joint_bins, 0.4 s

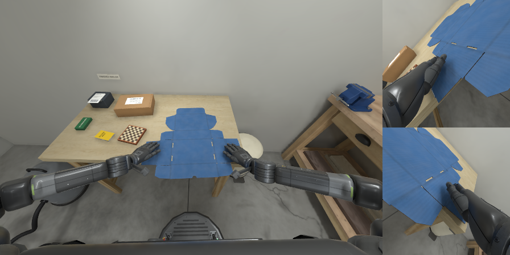R joints 44 65 -88 118 4 -45 77, 380 -235 839, 11 3 -99, 97 23 11, 30, tips 55 104 74, 27 143 97, 5 154 102, -18 145 97, -39 121 88. L joints 44 62 -85 114 12 -40 66, 402 219 840, 10 -4 -99, -94 33 -11, 30, tips 56 -104 74, 26 -144 97, 5 -154 101, -18 -145 98, -39 -121 88. Torso joints 390. Base. Head -1 48. Camera 69 -1 1480, 67 -1 -74, -2 -100 0

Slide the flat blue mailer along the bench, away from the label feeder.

127 127 128 128 127 128 129 79 128 128 128 128 128 128 127 128 128 128 128 128 128 128 128 128 127 128 127 128 128 128 77 128 128 128 128 128 128 128 129 129 128 128 128 128 128 128 128 128 128 128 128 128
